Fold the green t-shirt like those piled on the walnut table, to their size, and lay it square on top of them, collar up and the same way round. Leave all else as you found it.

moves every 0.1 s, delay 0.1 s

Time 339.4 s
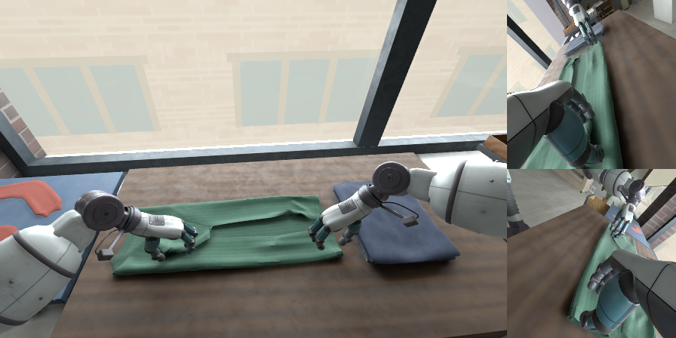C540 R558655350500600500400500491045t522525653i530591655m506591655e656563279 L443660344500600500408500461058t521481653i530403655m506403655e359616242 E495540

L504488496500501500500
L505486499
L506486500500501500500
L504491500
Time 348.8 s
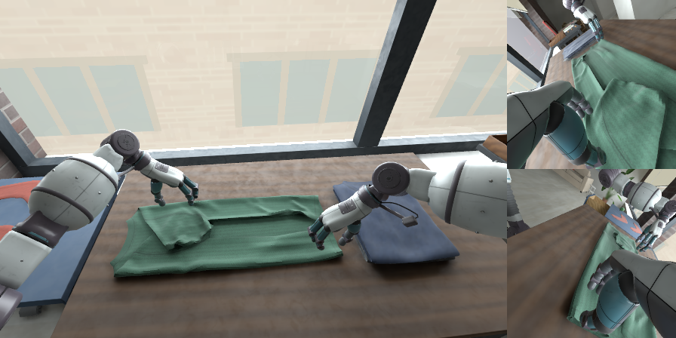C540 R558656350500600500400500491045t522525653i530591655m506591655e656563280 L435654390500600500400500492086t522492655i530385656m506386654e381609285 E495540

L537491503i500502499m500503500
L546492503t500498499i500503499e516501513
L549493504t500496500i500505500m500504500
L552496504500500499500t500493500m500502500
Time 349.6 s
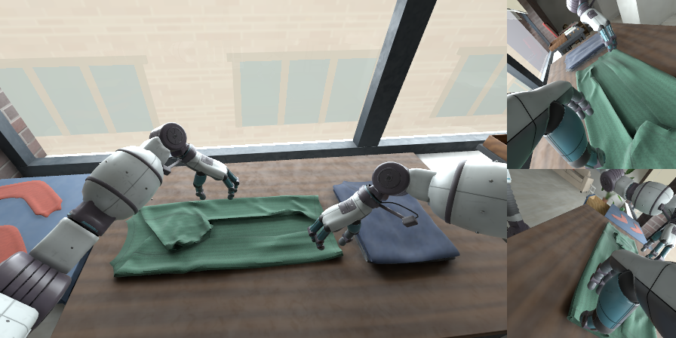C540 R558655350500600500400500491045t522525653i530591655m506591655e656563280 L472650393500600500400500492075t521488653i530394655m506392654e396611295 E495540

L555500504t500499500i500503500m500503500
L555500504t500499500m500501500
L554501504i500500499m500501500e531499515
L554500504i500501500m500501500
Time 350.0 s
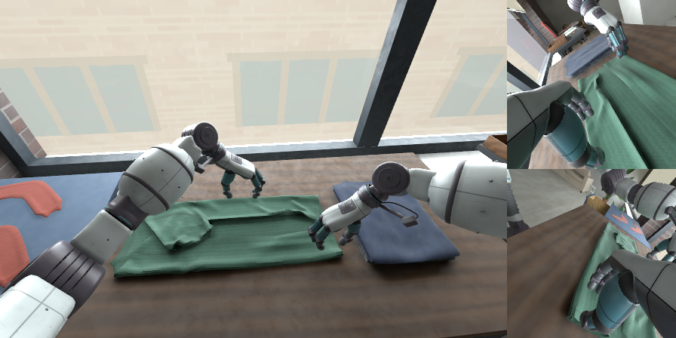C540 R558655350500600500400500491045t522525653i530591655m506591655e656563280 L494650394500600499400500492069t521486653i530397655m506395654e410612301 E495540

L554500504t500496500i500504500m500502500
L552500504t500499500i500502500
L550501503t500497500i500503500m500504500
L547500503i500502500m500505500
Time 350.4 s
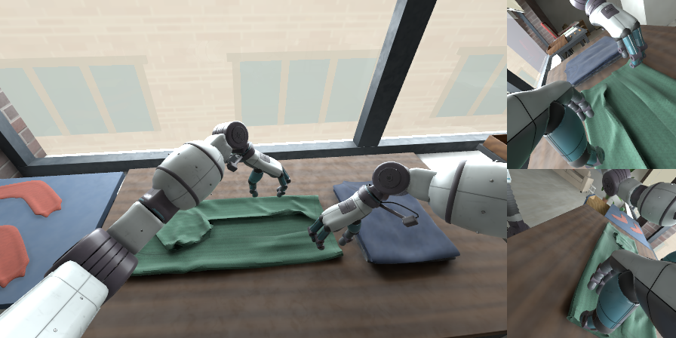C540 R558655350500600500400500491045t522525653i530591655m506591655e656563280 L516650396500600499400500492065t521484653i530400654m506396654e424610307 E495540

L545500503t500497500i500503500m500505500
L542501503m500505500
L539502503t500495500i500504500m500501500
L535504503t500500499i500501500m500501500
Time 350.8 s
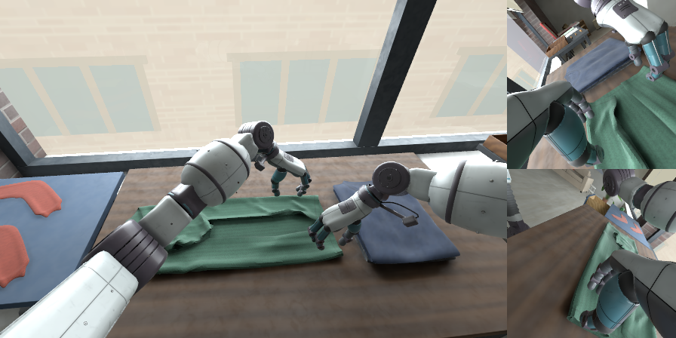C540 R558655350500600500400500491045t522525653i530591655m506591655e656563280 L534650397500600499400500492058t521481653i530403654m506402654e439608311 E495540

L531506502t500497500i500504500m500503500
L527509502i500502500m500501500e520495503
L524508502t500490499i500506499m500503499e515491505
L520507501t500499500i500501500m500502500e509488507
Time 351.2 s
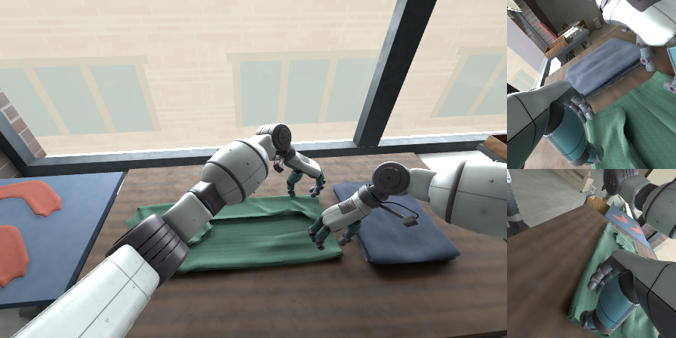C540 R558655350500600500400500491045t522525653i530591655m506591655e656563280 L547653398500600500400500492052t522478653i530406654m506404654e449606313 E495540

L516506501t500498500i500502500m500504500e505488506
L508504501m500504501e502493504
Lt500493499i500504500m500501500e500498501
Lt500500501i500500501m500501500
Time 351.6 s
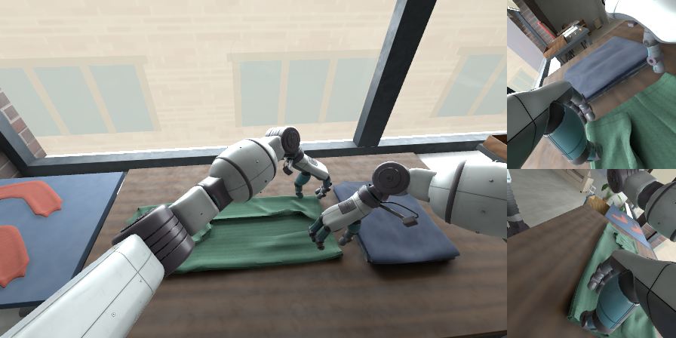C540 R558655350500600500400500491045t522525653i530591655m506591655e656563280 L552655398500600500400500492046t521475653i530409654m506408654e453602315 E495540

Lt500497500i500501500m500502500
Lt500503500i500499500m500501500
R500502500 L500502500t500502500
R499505500 L500505500e497497502
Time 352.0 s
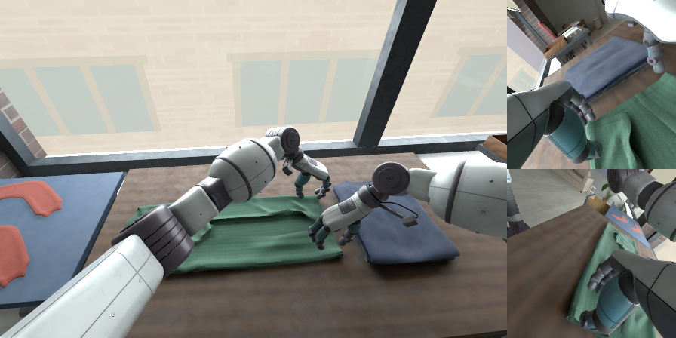C540 R558656350500600500400500491045t522525653i530591655m506591655e656563280 L552656398500600500400500492044t521474653i530410654m506409654e453602315 E495540

R499508500 L500508500e496496503
R499509500 L500509501e497496503
R498510499500501500500 L500510500e498498501
R498510499 L500509500e498497501
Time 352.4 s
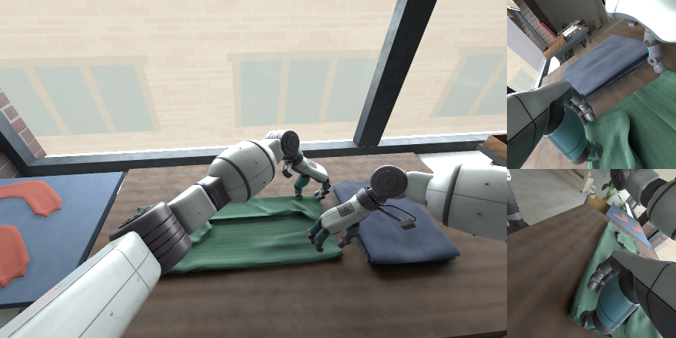C540 R558658350500600500400500491045t522525653i530591655m506591655e656564280 L552659398500600500400500492045t521475653i530410654m506409654e452600316 E495540

R499508500 L500508500500500499500e498497501
R499506500 L500506500e498497501
L500504500e499498501
hold
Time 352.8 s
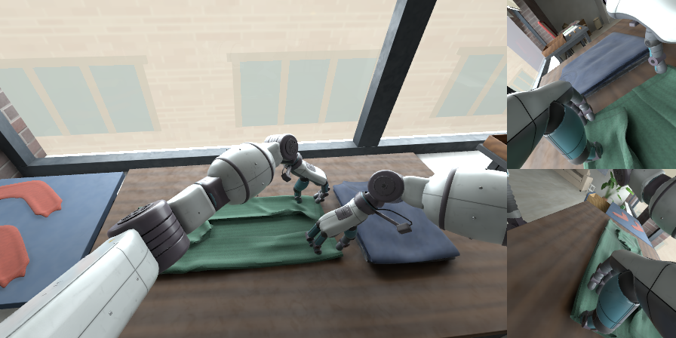C540 R557662350500600500400500492045t522525653i530591655m506591655e655566281 L552662398501600500400501492045t521475653i530410654m506409654e451600317 E495540

hold
hold
R500501500 L500501500
R500502500 L500502500
R500503500 L500503500
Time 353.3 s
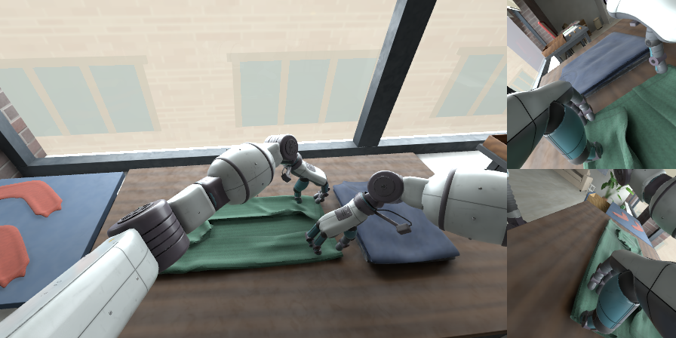C540 R557662350500600500400500492045t522525653i530591655m506591655e655566281 L552662398501600500400501492045t521475653i530410654m506409654e451599317 E495540

R500503500 L500503500
R500504500 L500504500
L500504500
R500503500 L500504500
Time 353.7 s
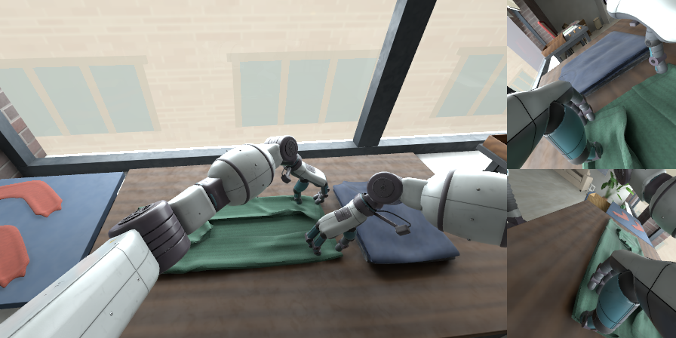C540 R557663350500600500400500492045t521525653i530591655m506591655e655566281 L552663399501600500400501492045t521475653i530409654m506409654e451600317 E495540

hold
hold
Rt500501500
R501502500500500500500 Lt501499500
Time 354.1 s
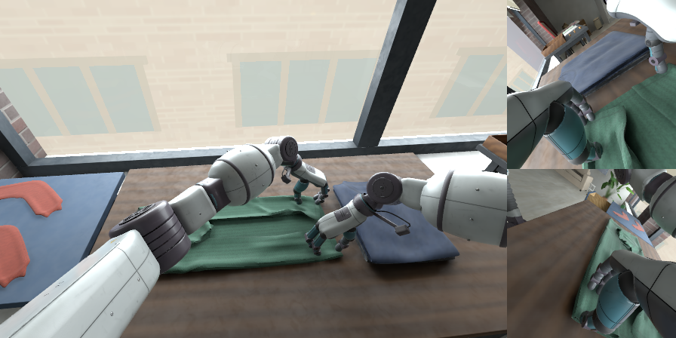C540 R557663350500600500400500492045t521525653i530590655m506591654e655566281 L552663399501600500400501492045t521475653i530410654m506409654e452600317 E495540

hold
Li501500501
Ri499500500 Lm499500501
R500502500 L499503500
R498503500 L498503500i500499500
R497503500 L497504500i500502500m500501500
R497502500t501508499i500495499m500497499 L496504500t501494499i500507499m501503499
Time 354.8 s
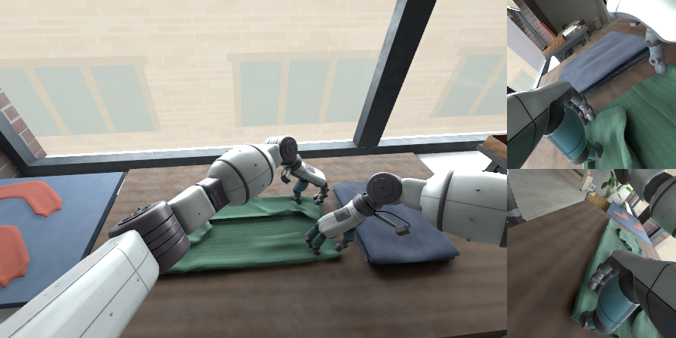C540 R557663350500600500400500492045t521525653i529590654m506590654e655566281 L552663399501600500400501492045t521474653i530409655m505409655e451600317 E495540

R497503500t501518497i500490498m500495499 L495504500t501486497i500512497m501506498
R496503500t502527494i500484497m500491498 L495504500t502476495i500517496m501509498
R497502500t502525493i500484496m500491498 L495503500t502475493i499517495m500509497
R497502500t502518494i500487497m500492498 L495502500t502481495i499513497m500507499
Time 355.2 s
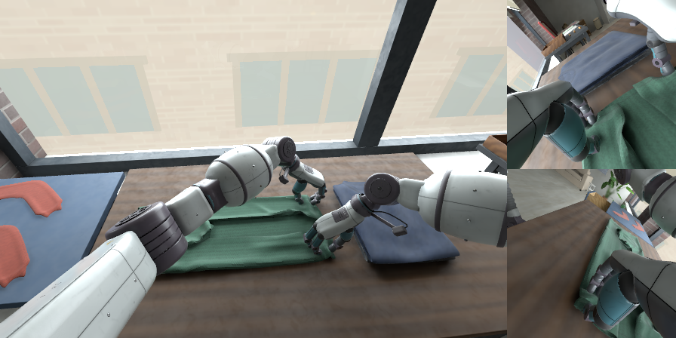C540 R555663350500600500400500492017t522544650i529579652m506584653e654567282 L551664398501600500400501492018t522458650i530423652m506417653e450600317 E495540

R498502500t501511497i500491498m500493499 L495502500t501487496i500509498m500507499
R497502499i500492498m500494499 L496503500i500508498
R497502499t501510498i500491498m500495500 L496503500t501489497i500510498m500506500
R496503500t501512496i500490497m500495499 L496503500t501488496i500511497m500505499
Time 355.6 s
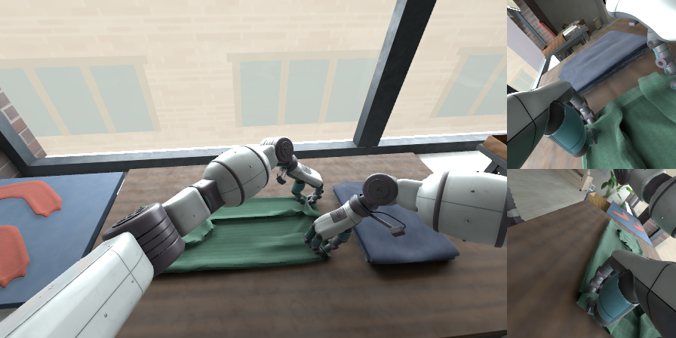C540 R554664349500600500400500492004t523551649i529573652m506576652e654567282 L549664398501600500400501492004t523450649i530428652m506424652e448601316 E495540

R496503500t501513496i500489497m500495499 L496504500t501487496i500512497m500506499
R496503500t501514495i500488496m500494498 L496505500t501486495i500513496m500506499
R497503500m501494499 L495504499t501485495i499514496
R497504500t502515495i500487496m501493499 L495504499i499515495m500506498
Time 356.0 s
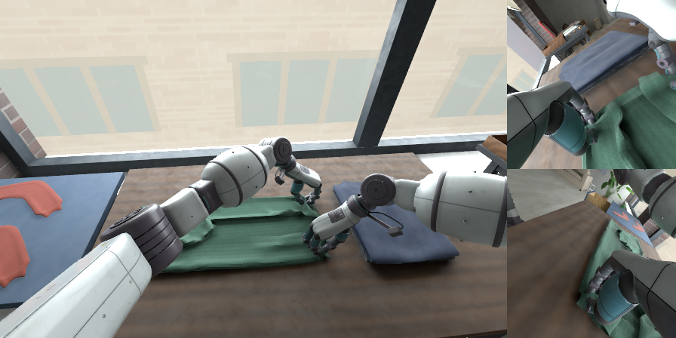C540 R553664349500600500400500492002t523551649i529572652m505575652e653568283 L548664398501600500400501492002t523450650i530428653m506427652e447601316 E495540

R497503500 L496505500t501483494m500506498
Ri500487496m500493498 L497505501i500516494m500506498
Rt502517493i500486495m500493497 Lt501482493
Rt502518493m500492497 L498504501i500517494
Lm501506498
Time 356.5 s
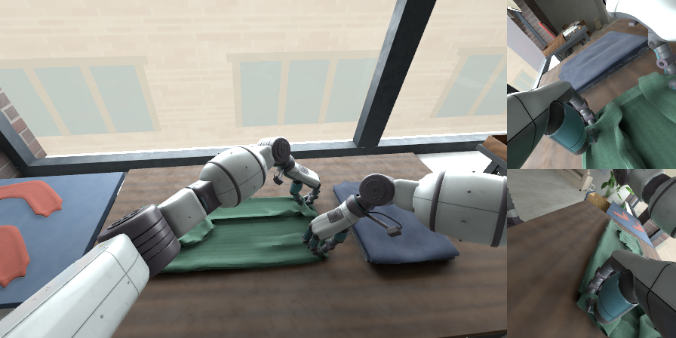C540 R552663349500600500400500492001t523550650i530571653m506573653e653568284 L547664398501600500400501492001t523450650i530429654m506429653e446602316 E495540

Ri499486495
Lt501481493
R500503501i499485495 Li499517494m500506498
hold
Rt502519493 Lt501480492i499518493m500507497
Ri500485494m500492497 Lm500507497
R500501501 L498502501i500518493
R500495501t502520492 L498496501
R499490500i500484494m501492497 L498490501
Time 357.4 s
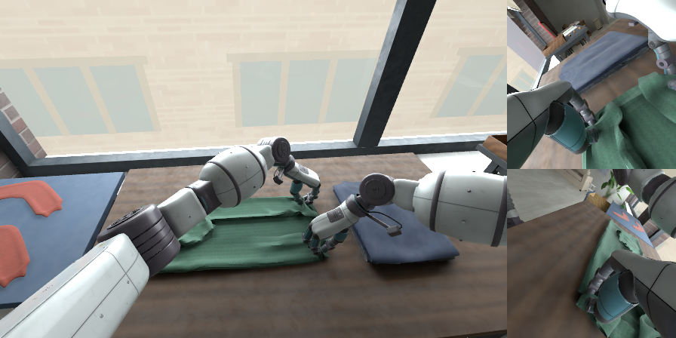C540 R552663349500600500400500492001t523550651i529571654m505572654e653568284 L547663398501600500400501492000t523450651i530429654m506430653e446602316 E495540

R498487500500500499500 L499486500t501479492
R498484499t502520492 L499484500i498518493
R498483500500499499500t502521492 L498483500500500499500m500507497
R497482500m500492497 L497482500i498519492
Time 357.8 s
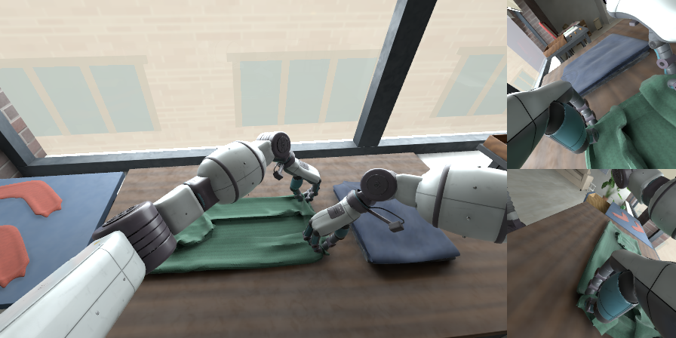C540 R551658349501600500400501492000t523550651i530570654m506571654e654566283 L546658398501600500400501492000t524450651i531429655m506430653e444600316 E495540

R496481499499500499500i499484494 L496481499500500498500t501478491
R494479499499500498500t502521491i499483493 L494479500500500498500i500520492m501507497
R493477499500500498500t502522491m501491496e500489504 L492477500500500498500
R490476499 L491476499500500498500
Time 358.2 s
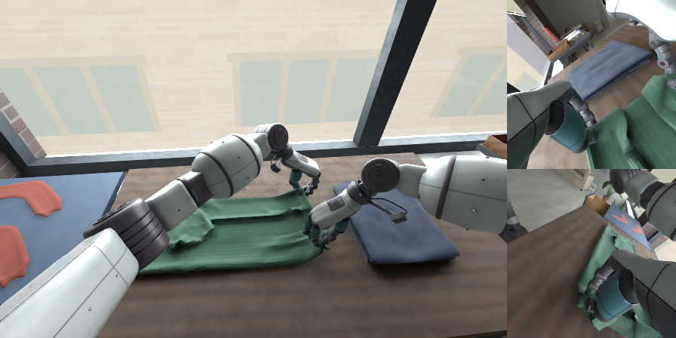C540 R550650349503600500400503491000t523550651i530571654m505570654e654563283 L544650398503600500400503492000t523450651i529429655m505431653e440599317 E495540

R489475498500500499500 L489476498500500498500e484493502
R487474499500500498500 L487474499500500497500e482492501
R485473499 L485473500500500497500
R481474498499500498500 L482474499499500497500
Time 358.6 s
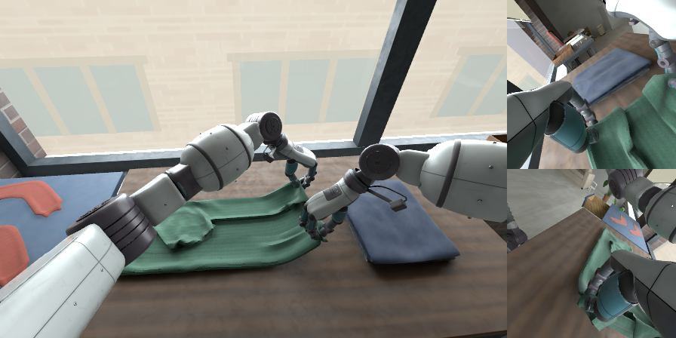C540 R546639348505600501400505491000t523550651i530571654m506570654e654559285 L540640398506600501401506492000t524450652i531429655m506431653e433596318 E495540

R479473497 L479473498499500497500
R476472498500500498500 L476472498500500497500
R474473498500500498500 L474473498500500497500
R470474497500500498500e486489521 L471474498500501497500
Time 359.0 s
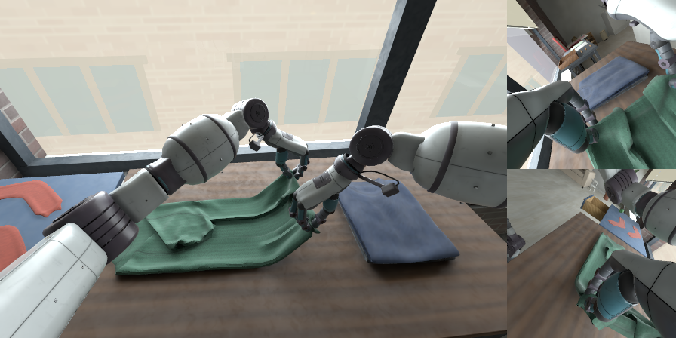C540 R538628348507600501401507492000t523550651i530571654m506570654e651556290 L532629397510599501401510491000t524450652i531429655m506431653e424594317 E495540

R468475497500500498500 L468475498500501497500
R465476497500500498500 L465476497500500497500e471494494
R461477496500500498500 L462477497499500497500e470493492
R459478496500500498500 L460479497499500497500e470495491
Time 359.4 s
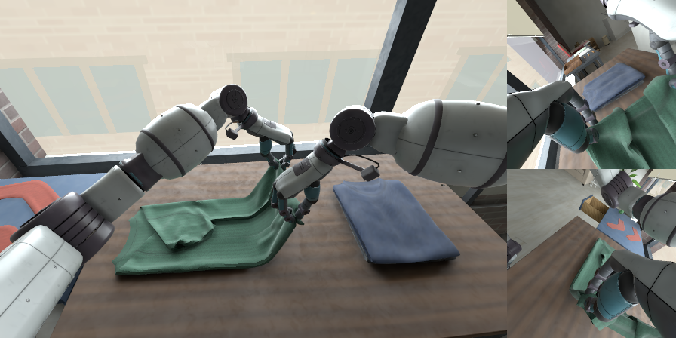C540 R525618346510599501401510492000t523550651i530571654m506570654e644552299 L519618396514599502401515492000t524450652i531429655m506431653e413592315 E495540

R457481496500500498500 L458482497499500497500e470498489
R455484496500500498500 L455484497500500497500e469499487
R453485496500500498500 L454485496500500496500e469499485
R452489496500500498500 L452489496500500496500
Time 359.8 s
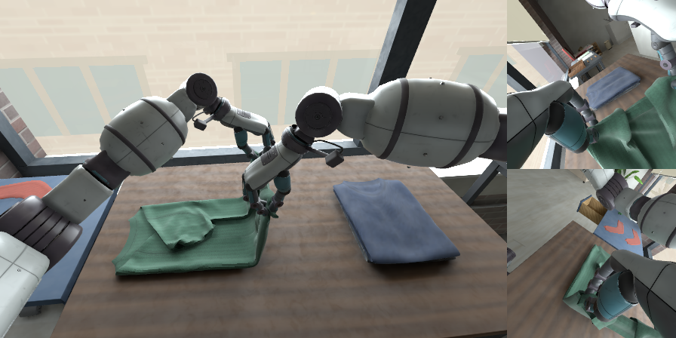C540 R507609345513599501401514492000t523550651i530571654m506570654e631549312 L502609395519598502402519492000t524450652i531429655m506431653e400591310 E495540

R451492496501500498500 L451492496500500497500
R450495496501500498500e456494528 L451495496500501497500
R451497496e454493526 L452498496499501497500
R452500495500500498500 L452501496499500496500
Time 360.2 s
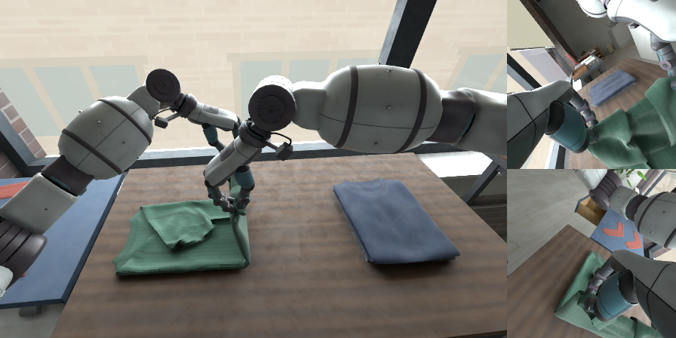C540 R488606343517599501402517492000t523550651i530571654m506570654e614546324 L483606393524597502403524492000t524450652i531429655m506431653e388591303 E495540

R454503496500500498500 L453504496500500497500
R456506496501499498500 L455507496500500497500e478502480
R457509496501499498500 L456509496500500497500
R459511496e457500513 L457511497500500497500
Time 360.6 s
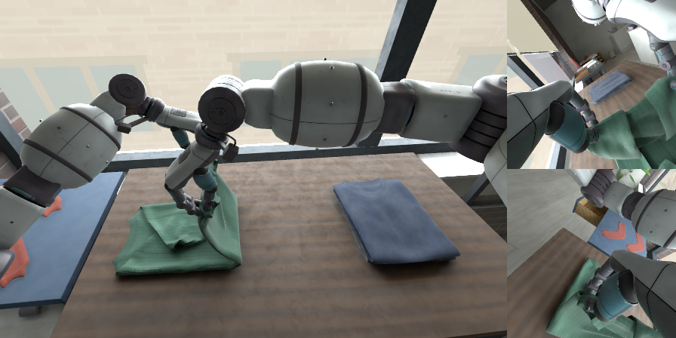C540 R469607341520598501402520492000t523550651i530571654m506570654e595545333 L464607391529596502405529492000t524450652i531429655m506431653e379593295 E495540

R460515496500500499500 L459515496500500497500
R462515497501500499500 L462515497500500497500
R464518497501500498500 L463518497500500497500
R466519497 L466519497500500497500
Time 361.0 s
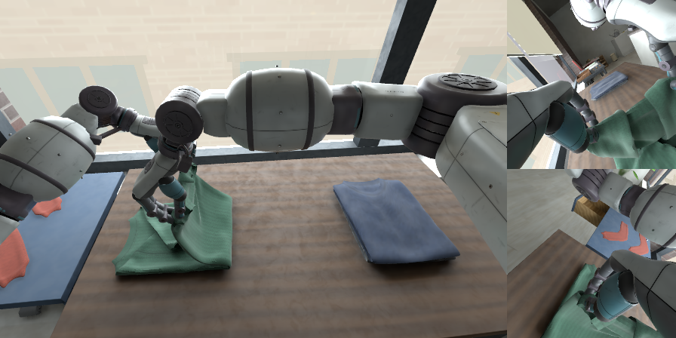C540 R452612340523597501403523491000t523550651i530571654m506570654e577546338 L447612390533594503406533492000t524450651i531429655m506431653e372595287 E495540

R469520498500500498500e465507504 L467521497500500498500e491503487
R471521498e467506503 L470521498500500498500e493503489
R473522498501500499500 L473522498500500497500e495504491
R476524497501500499500 L476524498500500497500
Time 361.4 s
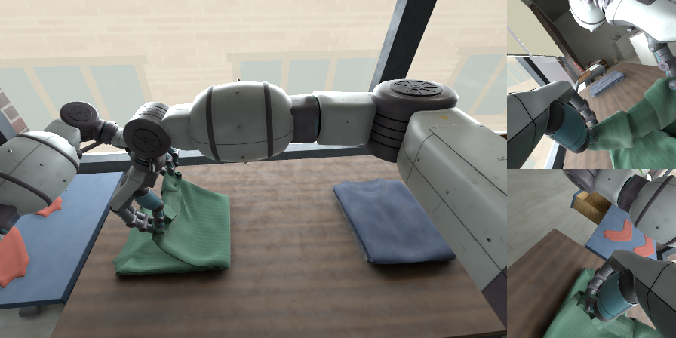C540 R439620339526597501404526492000t523550651i530571654m506570654e562549340 L433620389537593503408537492000t524450651i531429655m506431653e369597282 E495540

R479522498501500499500 L478523498
R481522498501500499500 L480523498500500499500
R483523498500500499500 L482522499500500498500
R485522499500500499500 L485522499501500498500
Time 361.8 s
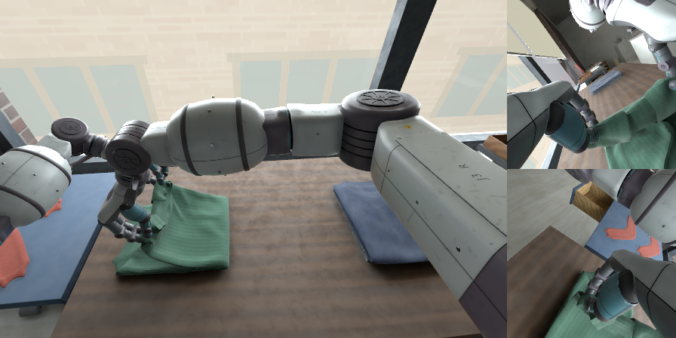C540 R429631338528596502404528492000t523550651i530571654m506570654e549556339 L423631388541591503409541492000t524450651i531429655m506431653e368601279 E495540

R487521499501500499500 L487521499501500498500
R490521499501500499500 L489521499
R491519499e486507498 L491520499500500499500
R493518500500500499500 L493519499500500499500
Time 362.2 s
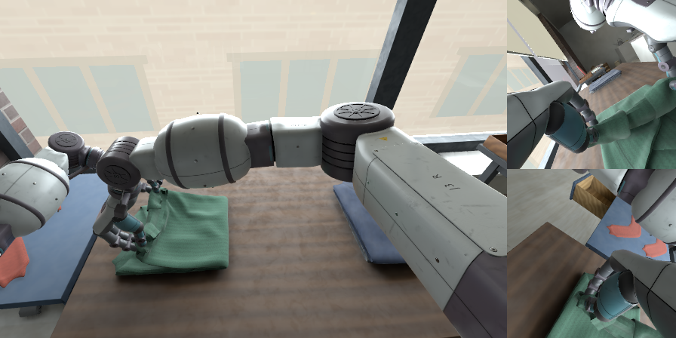C540 R424638338530595502405530492000t523550651i530571654m506570654e544559339 L419638388544590504410544492000t524450651i531429655m506431653e369603278 E495540

R493516500 L493517500500500498500
R494516499500500499500 L495515500
R496515500501500499500 L496514500500500499500
R497512499 L496512499
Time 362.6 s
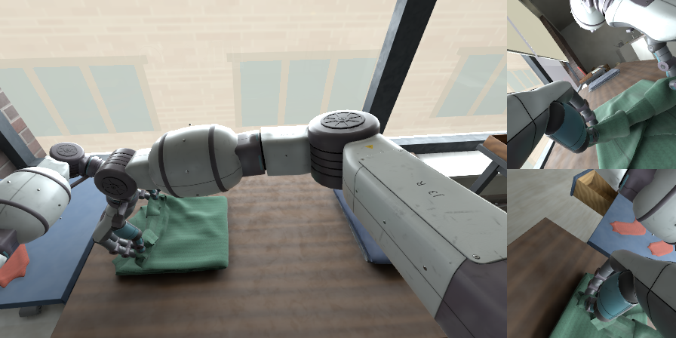C540 R421645338532595502405532492000t523550651i530571654m506570654e540563338 L416646388546589504411546492000t524450651i531429655m506431653e371605278 E495540

R498511499 L497511499
R498508500 L498508500500500499500
R499504500
L500501500500500500500
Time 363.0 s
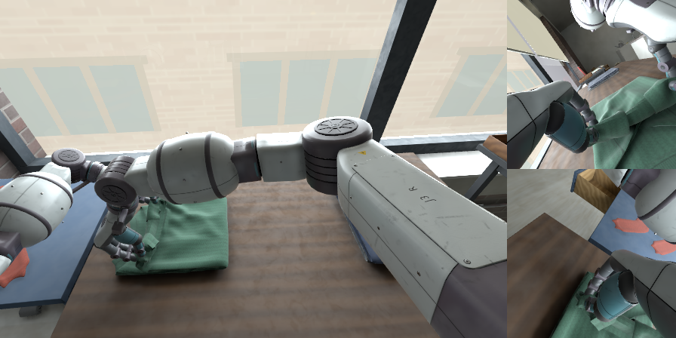C540 R420650338532595503406532492000t523550651i530571654m506570654e538565337 L415650387547588504412547493000t524450651i531429655m506431653e372606278 E495540

Ri499483493
hold
R500500500500500499500
hold
